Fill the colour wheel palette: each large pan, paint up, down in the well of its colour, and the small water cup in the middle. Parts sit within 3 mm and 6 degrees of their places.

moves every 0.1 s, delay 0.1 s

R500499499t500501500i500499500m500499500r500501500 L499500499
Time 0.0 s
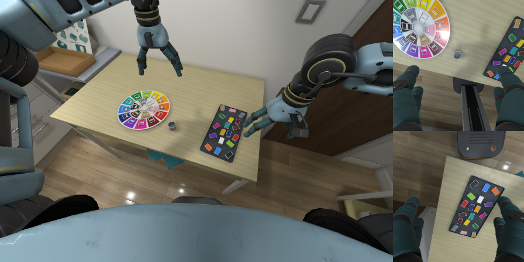C559 R556592307500600500400500505112t519434631i519566631m481566631r481434631e618529262 L469574359500600500600500495112t519566631i519434631m481434631r481566631e418530302

Rt500512500i500488500m500488500r500512500 L494502497
L487505495
R499500499t500511499i500489499m500489499r500511499 L475510491
Rt500511499i500490499m500490499r500510499 L464515488
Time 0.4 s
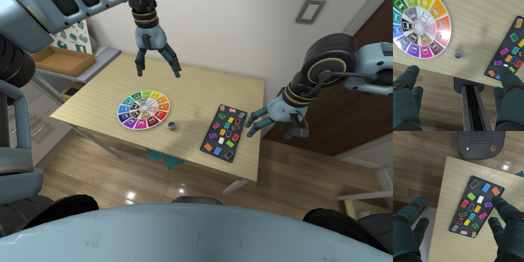C559 R556592307500600500400500505094t519445631i519555632m481555632r481445632e617529262 L466575358500600500600500495112t519566631i519434631m481434631r481566631e416530302

Rt500512500i500489500m500489500r500511500 L454520486
Rt500513500i500488500m500488500r500512500 L447524484
Rt500513500i500488500m500488500r500512500 L444525483
Rt500512500i500488500m500488500r500512500 L443526482
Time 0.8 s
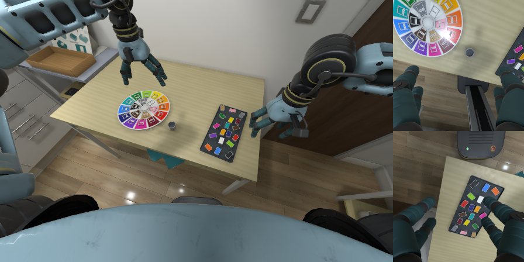C559 R556592307500600500400500505067t519460631i519543631m481543631r481457631e618529262 L451582354500600500600500495112t519566631i519434631m481434631r481566631e404534296

Rt500505500i500488500m500488500r500512500 L443525482
Rt500505500i500495500m500495500r500505500 L443525482
Ri500495500m500495500r500505500 L443526482e470514468
Rt500505499i500494499m500494499r500506499 L443526482
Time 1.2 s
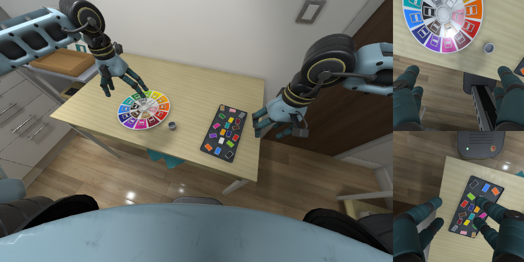C559 R556592307500600500400500505047t519469631i519532631m481532631r481468631e618529262 L432591348500600500600500495112t519566631i519434631m481434631r481566631e390540286

Rt500511497i500483496m500483496r500517496 L444526482
Rt500499500i500499500m500499500r500501500 L444525482
Rt500496501 L444525483
L446524483
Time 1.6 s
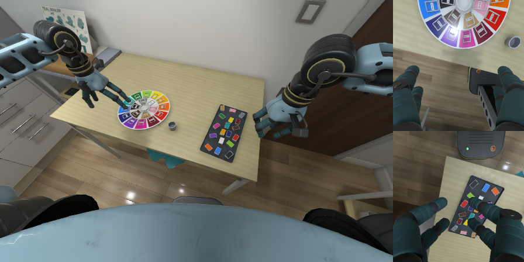C559 R556592307500600500400500505030t519476629i519522629m481522629r481478629e618529262 L415599343500600500600500495112t519566631i519434631m481434631r481566631e381545274

L452522485
L460518487
L473512491
hold
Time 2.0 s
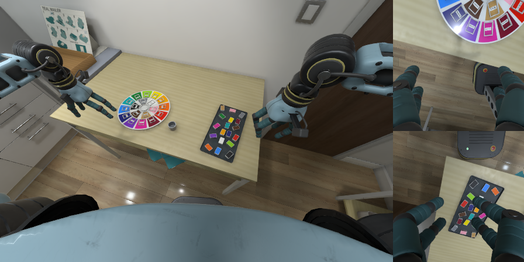C559 R556592307500600500400500505041t519471631i519528631m481528631r481472631e618529263 L398607338501600500600499495112t519566631i519434631m481434631r481566631e377550264

L495501497
hold
hold
L501499499
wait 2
R501499498 L502499499
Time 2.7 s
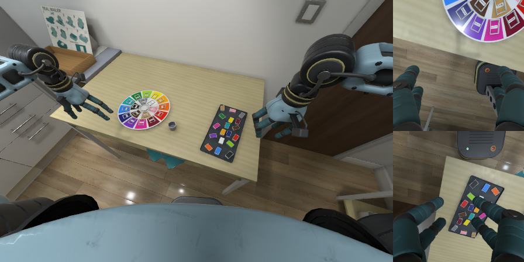C559 R556592307500600500400500505042t519471631i519529631m481529631r481471631e618529263 L394608337500600500600500495112t519566631i519434631m481434631r481566631e376551262

hold
hold
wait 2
B501502500
B504509500
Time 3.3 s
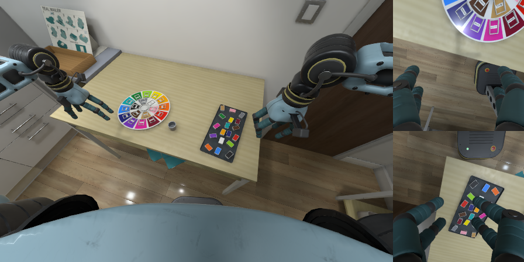C559 R556592307500600500400500505042t519471631i519529631m481529631r481471631e618529262 L394608337500600500600500495112t519566631i519434631m481434631r481566631e376551263

L500499499 B508518500
B512528500
B516536500
B519544500
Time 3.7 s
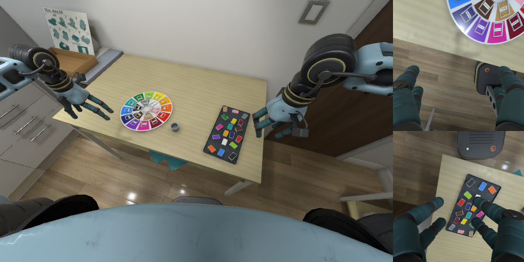C558 R556592308499600500400499505042t519471631i519529631m481529631r481471631e616529263 L394608337499600500600501495112t519566631i519434631m481434631r481566631e374551263

B522551500
B524557500
B527561500
B528564500
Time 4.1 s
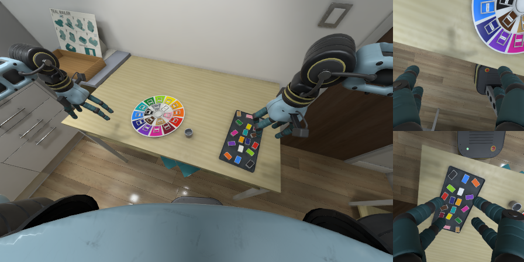C559 R556592307500600500400500505042t519471631i519529631m481529631r481471631e617529263 L394608337500600500600500495112t519566631i519434631m481434631r481566631e375551263

B529566500
B529566500
B529566501
B527564501
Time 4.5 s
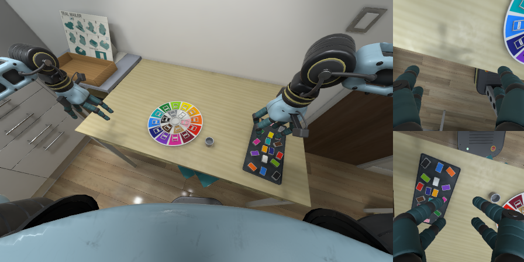C559 R556592307500600500400500505042t519471631i519529631m481529631r481471631e618529262 L394608337500600500600500495112t519566631i519434631m481434631r481566631e376551262

B526560500
B524555500
B522549500
B518542500
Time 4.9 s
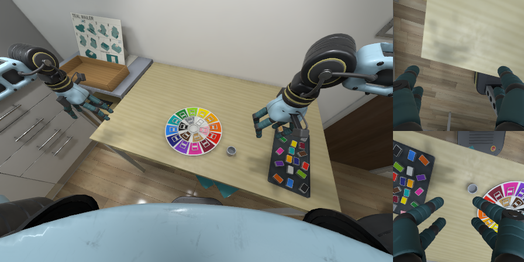C559 R557592307500600500400500505042t519471631i519529631m481529631r481471631e619529262 L395609337500600500600500495112t519566631i519434631m481434631r481566631e377551262

B515534500
B511526500
B508517500
B504508500
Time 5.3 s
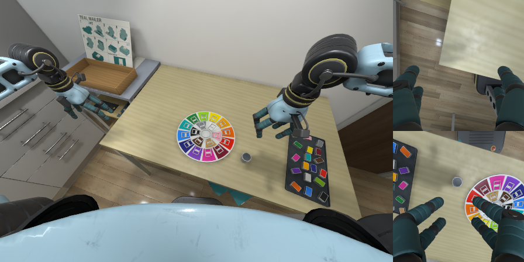C559 R557592307500600500400500505042t519471631i519529631m481529631r481471631e619529262 L395608336500600500600500495112t519566631i519434631m481434631r481566631e377551262

hold
hold
hold
hold
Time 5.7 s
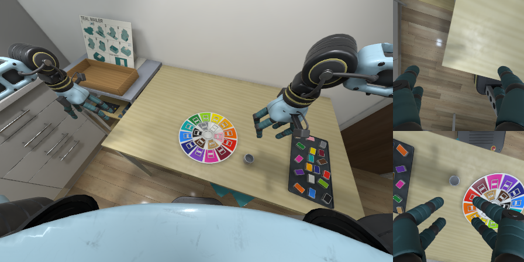C559 R557592307500600500400500505042t519471631i519529631m481529631r481471631e618529262 L394608337500600500600500495112t519566631i519434631m481434631r481566631e376551262

hold
R501492499499502500500t500505500i500495500m500495500r500505500
R505484499498504500500
R516476498497507500500t500505500i500495500m500495500r500505500
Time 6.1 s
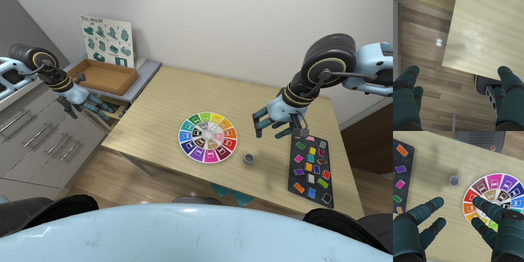C559 R556592307500600499400500505040t519472631i519528631m481528631r481472631e618529262 L394608337500600500600500495112t519566631i519434631m481434631r481566631e376551262

R528474497495510501500i500496499m500496499r500504499
R544477496494512501500t500510497i500484495m500484495r500516495
R556483495493513501500t500504499i500494498m500494498r500506498
R564491494493513501500t500499501i500503501m500503501r500497501
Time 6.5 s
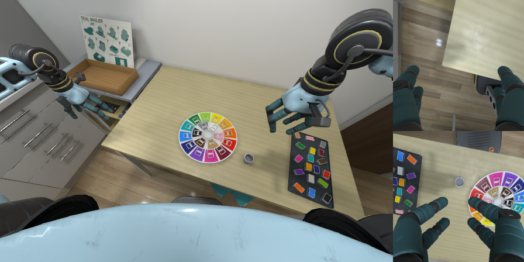C559 R564583307499600495401500516025t519479630i519520630m481520630r481480630e621531257 L394608337500600500600500495112t519566631i519434631m481434631r481566631e376551262

R566497493493514501500
R567503494493514501500t500497501
R566508494493514501500
R564517494493514501500
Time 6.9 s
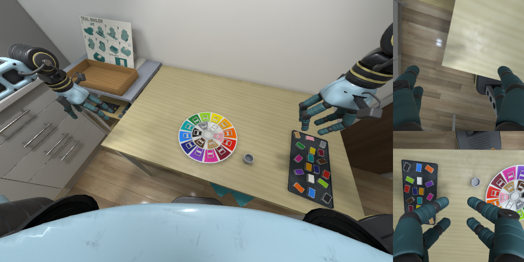C559 R583581305495599488404499529026t519478631i519521630m481521630r481479630e626542247 L394608337500600500600500495112t519566631i519434631m481434631r481566631e376551263

R560526494493514501500
R553537495493514502500
R545547496493514502500
R534556497494514502500
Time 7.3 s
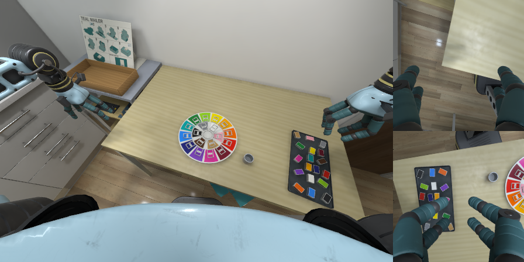C559 R606589303489597481411499546029t519478631i519522631m481522631r481478631e628551241 L394608337500600500600500495112t519566631i519434631m481434631r481566631e376551263

R525561498494514502500
R517564499495514502500
R512566499495514503500
R508567500496514503500
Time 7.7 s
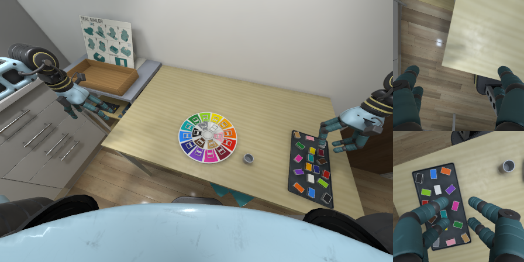C559 R615608303481595476420500560029t519478631i519522631m481522631r481478631e628554240 L394608337500600500600500495112t519566631i519434631m481434631r481566631e376551263

R506567500496514504500e498503519 Le499500501
R504563500496513504500e497505522 Le499500501
R503556500497512504500e496509523 Le499500501
R501544500498510503500e495509519
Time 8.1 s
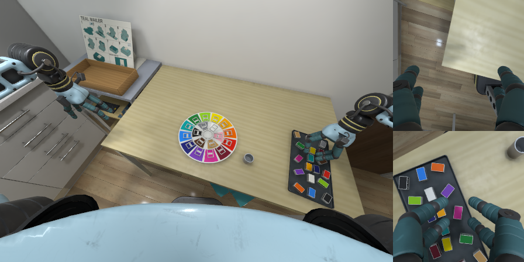C559 R618630303472592473431500573029t519478631i519522631m481522631r481478631e627554246 L394608337500600500600500495112t519566631i519434631m481434631r481566631e376550262

R500532500499508502500
R500519499
hold
R500502499
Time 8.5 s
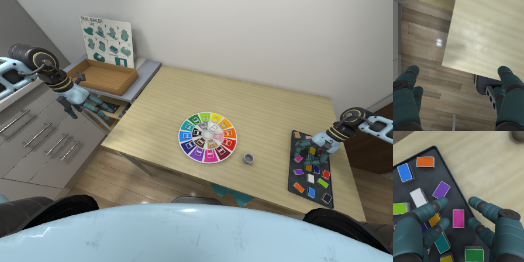C559 R618643304466590474439500579029t519478631i519522631m481522631r481478631e626557251 L394608337500600500600500495112t519566631i519434631m481434631r481566631e376551262

hold
hold
hold
R500505499
R500510499
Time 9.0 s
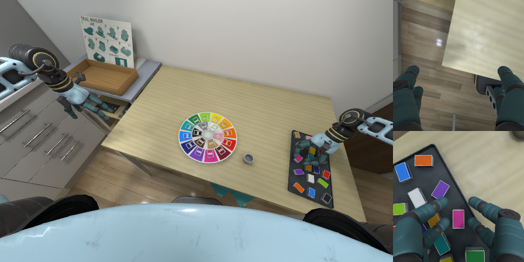C559 R618644304467591474439500579029t519478631i519522631m481522631r481478631e626557251 L394608337500600500600500495112t519566631i519434631m481434631r481566631e376551262

R500514499
R499513499
R500510499
R499507499500500500500
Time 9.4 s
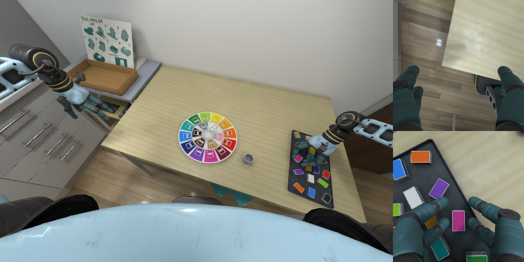C559 R618648304467591474439500579029t519478631i519522631m481522631r481478631e626558253 L394608337500600500600500495112t519566631i519434631m481434631r481566631e376551262

hold
hold
hold
hold
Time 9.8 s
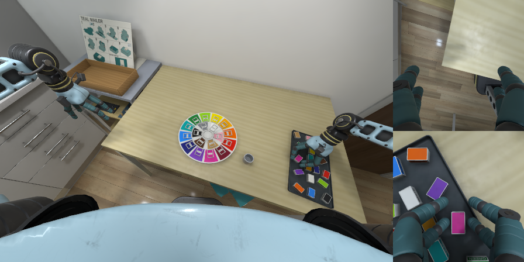C559 R617650304467591474439500579029t519478631i519522631m481522631r481478631e625558254 L394608337500600500600500495112t519566631i519434631m481434631r481566631e376551262

Rt500505500i500496500m500496500r500504500
hold
Ri500496500m500496500r500504500
Rt500503499i500495499m500495499r500505499
Rt500509497i500485495m500485495r500515495
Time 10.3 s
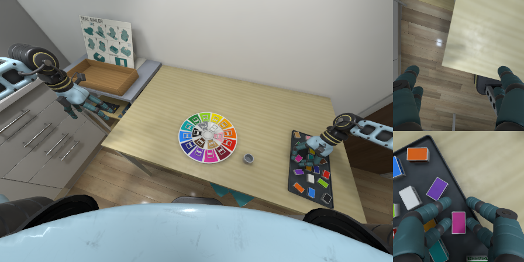C559 R618650304467591474439500579021t519482631i519519631m481519631r481481631e625558254 L394608337500600500600500495112t519566631i519434631m481434631r481566631e376551262

Rt500515494i500477490m500477490r500523490
Ri500482491
Rt500492503i500511504m500500501r500500501
R500496499
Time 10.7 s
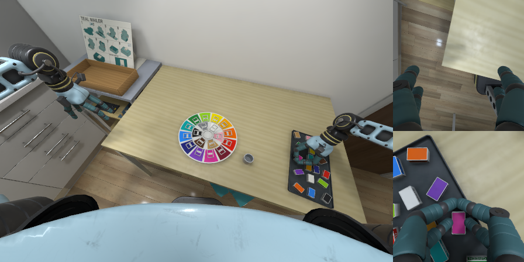C559 R618650304467591474439500579000t519492627i519504626m481517630r481483630e625558254 L394608337500600500600500495112t519566631i519434631m481434631r481566631e376551262

R500488499m500500501r500500501
R496478500500499500500
R488468500500496500500i500502501
R474466500500493500500m500498499r500502499
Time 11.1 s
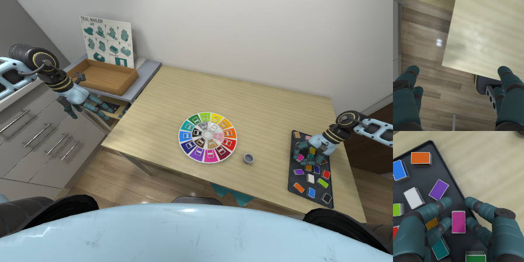C559 R617645304467591474439500579017t519483631i519516630m481518632r481481632e626557252 L394608337500600500600500495112t519566631i519434631m481434631r481566631e376551262

R457470501500489500500
R444479502500486501500m500497499r500503499
R438486502499484501500
R435491502499483501500
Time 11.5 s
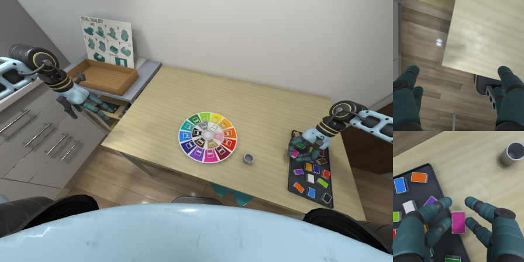C559 R603636305471591470429500570018t519483631i519517631m481518631r481482632e626556250 L394608337500600500600500495112t519566631i519434631m481434631r481566631e376551263

R435494502500482501500r500503499e492495532
R434496502500482501500m500497499
R434497502500483501500r500504499
R434498502500483501500m500496499
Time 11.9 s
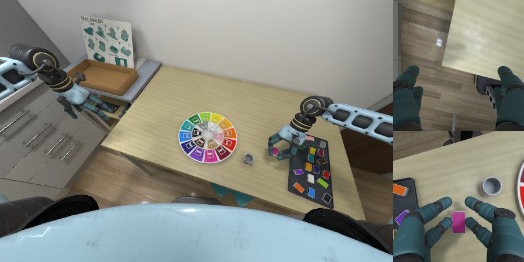C559 R581634305478591464416500554018t519483631i519517631m481518631r481482631e624554259 L394608337500600500600500495112t519566631i519434631m481434631r481566631e376551263

R434499502500483501500
R434500502500483501500
R434501503500483501500e465499550
R434501503500483501500m500496499r500504499
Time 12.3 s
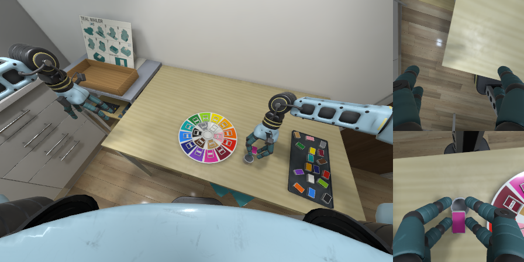C559 R559634306486591460407501536018t519483631i519517631m481518631r481482631e617554274 L394608337500600500600500495112t519566631i519434631m481434631r481566631e376551262

R435502503500483501500
R435503503500483501500
R435505502500483501500m500495498r500505498
R438508502500483501500
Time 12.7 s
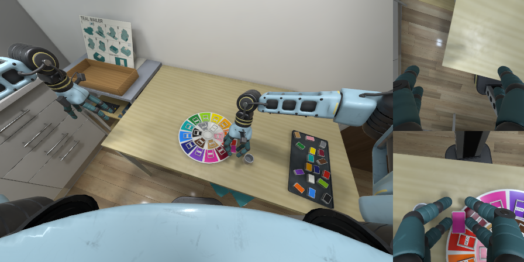C559 R540634307493590458402501519018t519483631i519517631m481518631r481482631e602554290 L394608337500600500600500495112t519566631i519434631m481434631r481566631e376551262

R444512502501484501500
R456516502501486501500
R472519501501489501500
R487517500500493501500m500495499
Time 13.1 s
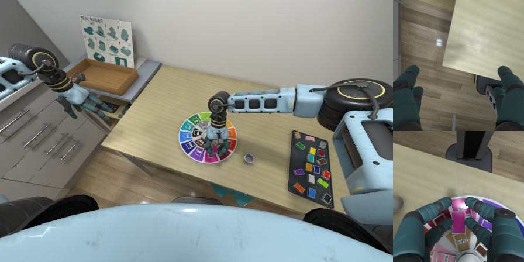C559 R520638308502590457400501497018t519483631i519517631m481518631r481482631e584558300 L394608337500600500600500495112t519566631i519434631m481434631r481566631e376551262

Rr500505499
R499504499
hold
Rm500494498r500506498
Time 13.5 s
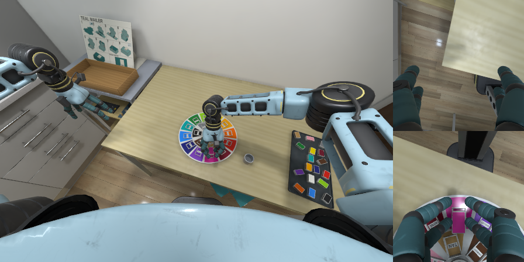C559 R517642308503590457400500493018t519483631i519517631m481518631r481482631e579561302 L394608337500600500600500495112t519566631i519434631m481434631r481566631e376551262

hold
hold
R502505499
R502510499
R501513499
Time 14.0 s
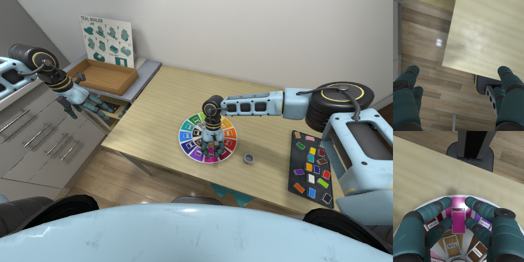C559 R517643308503590457400500493018t519483631i519517631m481517631r481483631e579561302 L394608337500600500600500495112t519566631i519434631m481434631r481566631e376551262

R501512499
R501509499
R501506499m500493498r500506498
hold
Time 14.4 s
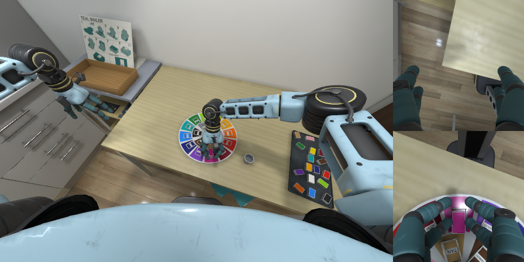C559 R517647308503590457400500493018t519483631i519517631m481517631r481483631e578563301 L394608337500600500600500495112t519566631i519434631m481434631r481566631e376551262

hold
Rr500507498
hold
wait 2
Rt500493500i500506500m500500499r500499499
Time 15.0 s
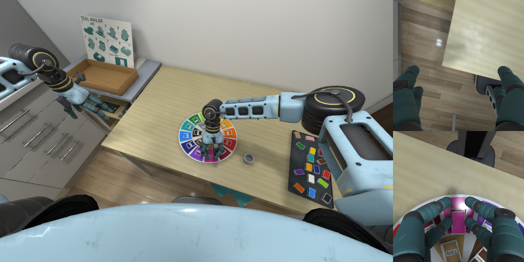C559 R517647309503590457400500493018t519483631i519517631m481517631r481483631e578564302 L394608337500600500600500495112t519566631i519434631m481434631r481566631e376551262

Rm500502498r500498499
Rt500495500m500502499r500497499
Ri500503500m500503499r500497499
Rm500504500r500496500
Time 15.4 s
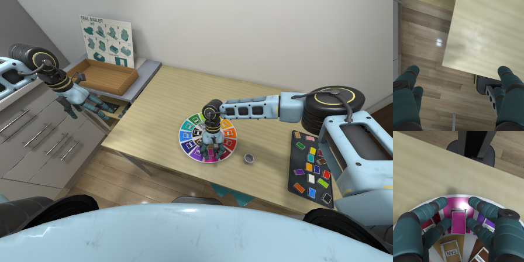C559 R517647309503590457400500493030t519477631i519522631m481519630r481480630e578564301 L394608337500600500600500495112t519566631i519434631m481434631r481566631e376551262

Rm500503501r500497501
Rm500502501
hold
R501496499
R501489499
R506481498500497500500
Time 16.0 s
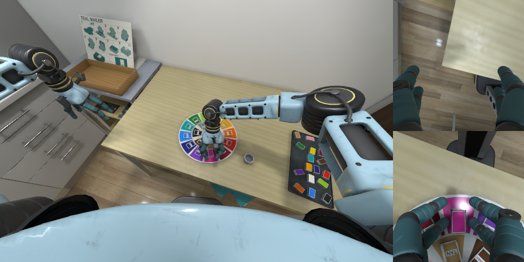C559 R517647308503590457400500493031t519476631i519524631m481523631r481477631e578564302 L394608337500600500600500495112t519566631i519434631m481434631r481566631e376551262

R517474496500494500500
R532474492500488500500
R547478489500482500500
R558485487500477500500
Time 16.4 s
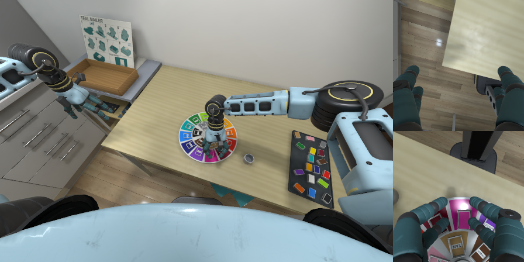C559 R520641308505591458401500489031t519476631i519524631m481523631r481477631e583559300 L394608337500600500600500495112t519566631i519434631m481434631r481566631e376551262

R564491486499474500500
R565495486499472500500e536486479 Le501499502
R565497486499471499500
R565498486500471499500
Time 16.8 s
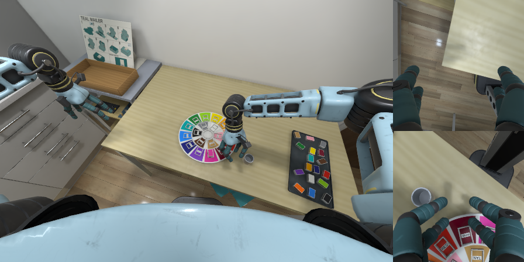C559 R542636304516591461408499460031t519476631i519524631m481523631r481477631e596554294 L394608337500600500600500495112t519566631i519434631m481434631r481566631e376550262

R565499486500471499500
R566499486500471499500
R565500487500471499500
R565500487500471499500e537505452
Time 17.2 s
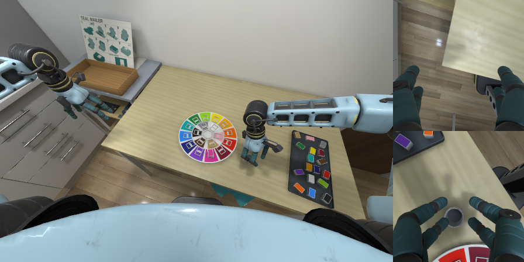C559 R561635300527591468424500435031t519476631i519524631m481523631r481477631e609550284 L394608337500600500600500495112t519566631i519434631m481434631r481566631e376550262

R564501487500471499500e537512444
R565502487500471499500e534516437
R565503487500472498500e528515431
R564504487500472498500
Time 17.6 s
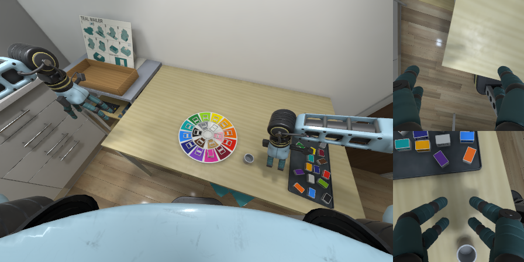C559 R586635296536591481454500411031t519476631i519524631m481523631r481477631e622553265 L394608337500600500600500495112t519566631i519434631m481434631r481566631e376550262

R564505487500471498500
R561508488500472499500e509508430
R555512489500473499500e503504440
R543516491500477499500
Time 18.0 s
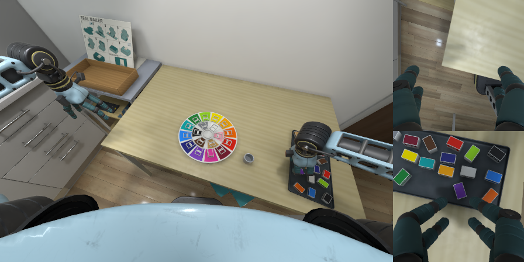C559 R607637293540591494485500401031t519476631i519524631m481523631r481477631e628557240 L394608337500600500600500495112t519566631i519434631m481434631r481566631e376550263

R528518494500481498500
R515516497500487498500
R506510498500493499500
hold
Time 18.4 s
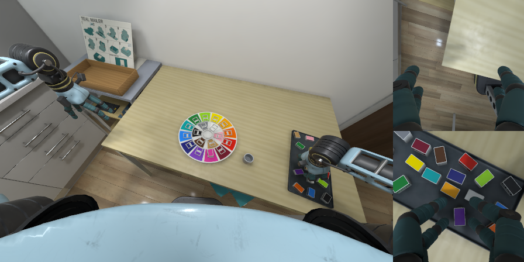C559 R618643291542591503508500400031t519476631i519524631m481523631r481477631e627557230 L394608337500600500600500495112t519566631i519434631m481434631r481566631e376550263

hold
hold
hold
R500505499
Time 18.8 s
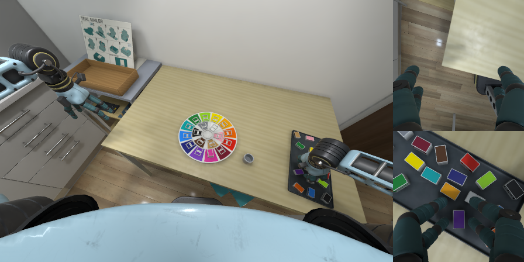C559 R619644291542591504511500401031t519476631i519524631m481523631r481477631e627557229 L394608337500600500600500495112t519566631i519434631m481434631r481566631e376550263

R500510499
R500513499
R499513499501500500500
R499510499
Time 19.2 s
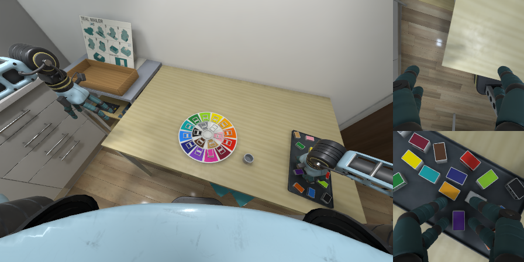C559 R619646291542591504511500401031t519476631i519524631m481523631r481477631e628558231 L394608337500600500600500495112t519566631i519434631m481434631r481566631e376550263

R500508499
hold
hold
hold
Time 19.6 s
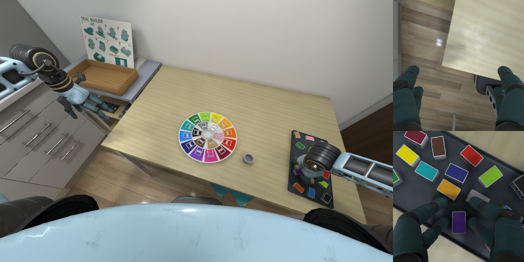C559 R619650291542591505510500401031t519476631i519524631m481523631r481477631e628558233 L394608337500600500600500495112t519566631i519434631m481434631r481566631e376550263

hold
Rt500505500i500495500m500496500r500505500
hold
Rt500505500i500495500m500496500r500505500
Rt500502499i500496499m500496499r500504499
